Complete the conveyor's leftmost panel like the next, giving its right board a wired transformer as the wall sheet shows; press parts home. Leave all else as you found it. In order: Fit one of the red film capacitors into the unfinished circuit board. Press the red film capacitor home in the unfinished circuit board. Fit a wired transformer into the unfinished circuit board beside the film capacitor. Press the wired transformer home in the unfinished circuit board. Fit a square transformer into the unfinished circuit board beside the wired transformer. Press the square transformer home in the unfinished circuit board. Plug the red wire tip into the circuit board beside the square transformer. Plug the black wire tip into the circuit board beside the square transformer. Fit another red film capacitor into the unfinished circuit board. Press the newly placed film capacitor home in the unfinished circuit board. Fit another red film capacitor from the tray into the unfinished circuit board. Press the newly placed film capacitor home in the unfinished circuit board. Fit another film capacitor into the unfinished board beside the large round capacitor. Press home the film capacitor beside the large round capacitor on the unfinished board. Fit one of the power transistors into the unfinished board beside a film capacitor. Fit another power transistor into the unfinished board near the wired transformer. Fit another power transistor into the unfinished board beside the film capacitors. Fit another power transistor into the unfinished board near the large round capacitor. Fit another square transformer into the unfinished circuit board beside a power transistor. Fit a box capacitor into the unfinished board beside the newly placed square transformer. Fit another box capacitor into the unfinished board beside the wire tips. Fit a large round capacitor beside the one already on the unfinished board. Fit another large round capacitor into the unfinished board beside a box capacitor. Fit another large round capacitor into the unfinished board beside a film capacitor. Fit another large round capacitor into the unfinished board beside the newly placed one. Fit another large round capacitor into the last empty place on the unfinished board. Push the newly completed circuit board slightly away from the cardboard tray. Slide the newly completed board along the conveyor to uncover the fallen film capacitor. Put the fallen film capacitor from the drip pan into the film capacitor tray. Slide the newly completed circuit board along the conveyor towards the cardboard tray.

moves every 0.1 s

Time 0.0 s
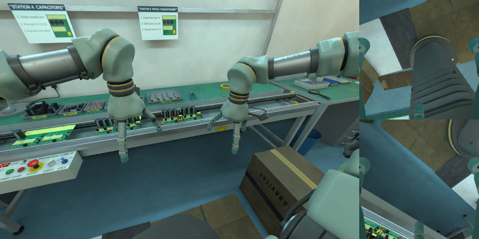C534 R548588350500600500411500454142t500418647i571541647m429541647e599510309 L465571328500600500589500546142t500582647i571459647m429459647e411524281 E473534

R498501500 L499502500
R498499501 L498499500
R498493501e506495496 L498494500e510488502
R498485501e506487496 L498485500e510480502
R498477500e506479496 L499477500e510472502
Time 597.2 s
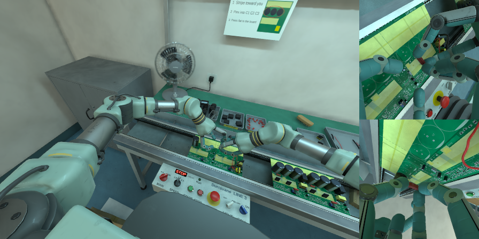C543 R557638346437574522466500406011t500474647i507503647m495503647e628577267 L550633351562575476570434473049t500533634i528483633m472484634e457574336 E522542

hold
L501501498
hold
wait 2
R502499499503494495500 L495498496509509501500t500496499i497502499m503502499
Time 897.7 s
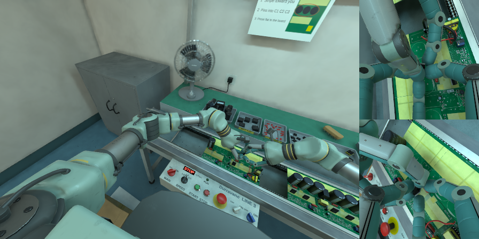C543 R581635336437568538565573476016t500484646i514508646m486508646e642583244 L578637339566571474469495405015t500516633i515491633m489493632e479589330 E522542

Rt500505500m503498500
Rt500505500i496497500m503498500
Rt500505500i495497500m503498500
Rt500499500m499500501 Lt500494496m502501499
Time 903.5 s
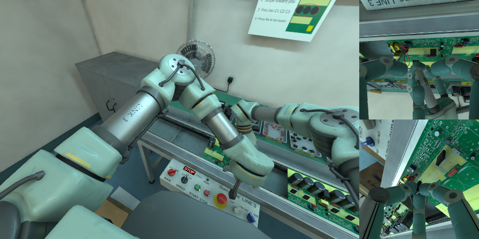C543 R579638327522587455551530581002t500488647i506504646m493504645e596554292 L566624311534586539406529518036t500526633i522487633m478487633e506540325 E522542

R502515497 L509500495507505503500
hold
hold
hold
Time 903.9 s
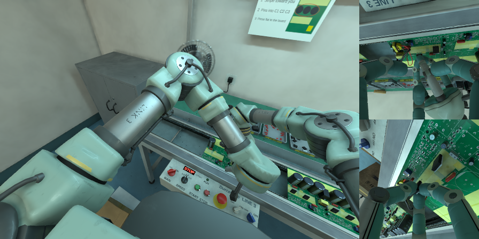C543 R579640327522587455551529581002t500488647i506504646m493504645e595557292 L567623310534584541406527523036t500526633i522487633m478487633e511538322 E522542

hold
Rt501517490i493488493m505489494
hold
R501500496 L502501501
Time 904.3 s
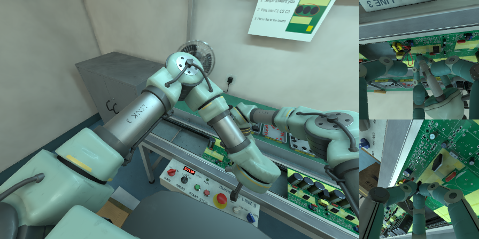C543 R579640327522587455551529581002t500488647i505505646m492504645e595557292 L567623310534584541406527522036t500526633i522487633m478487633e511538322 E522542

L502501502
hold
R501501496
hold
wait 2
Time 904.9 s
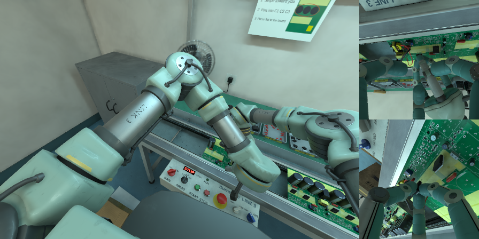C543 R579640327522587455551529581002t500488646i505505646m492504645e596556292 L567623310534584541406527522036t500526633i522487633m478487633e511538322 E522542

R502505497
R502508497500499501500
R502511496
R502510497500498501500
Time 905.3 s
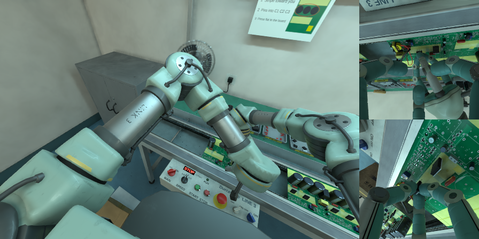C543 R579643327521587455550530581002t500488646i505505646m492504645e596558292 L567623310534584541406527522036t500526633i522487633m478487633e511538322 E522542

R502508497499499501500
R502506497
hold
hold
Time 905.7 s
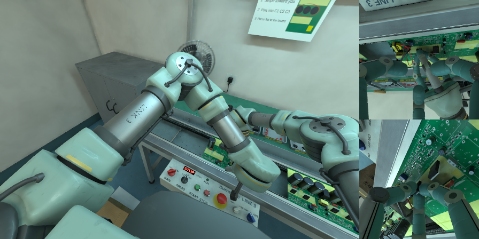C543 R579644327521587455549531581002t500488646i505505646m492504645e595560292 L567623310534584541406527522036t500526633i522487633m478487633e511538322 E522542

R502501496
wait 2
R502502497
hold
R501501497
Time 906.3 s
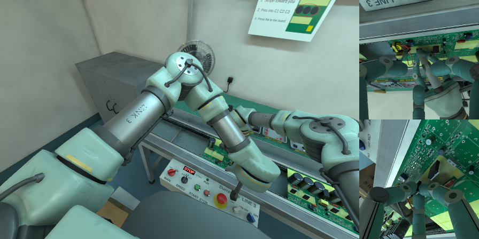C543 R579644327520587455549531581002t500488646i505504646m492504645e595560292 L567623310534584541406527522036t500526633i522487633m478487633e511538322 E522542

hold
R501501496
hold
hold
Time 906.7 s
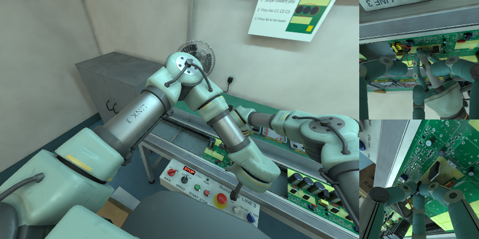C543 R579644327521587455549531581002t500488646i505505646m492504645e595560292 L567623310534584541406527522036t500526633i522487633m478487633e511538322 E522542

R503501496
hold
hold
R502502497
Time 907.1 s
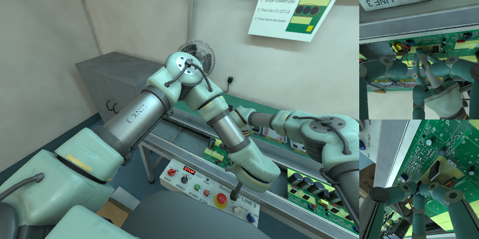C543 R579644327521587455549531582002t500488646i505505646m492504645e595560292 L567623310534584541406527522036t500526633i522487633m478487633e511538322 E522542

hold
R501502496
hold
hold
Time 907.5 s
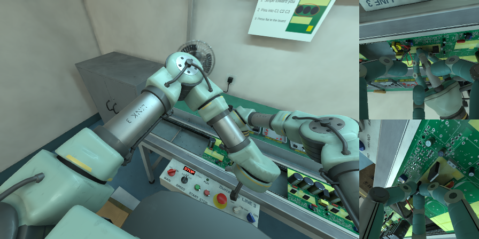C543 R579645327521587455549531581002t500488646i505505646m492504645e595560292 L567623310534584541406527522036t500526633i522487633m478487633e511538322 E522542

hold
R502503497t501529480i482481483m518482484
R502505496t501539467i468475465m531476467
R502506496t501541461i465473456m535475459
R502507496i466473457
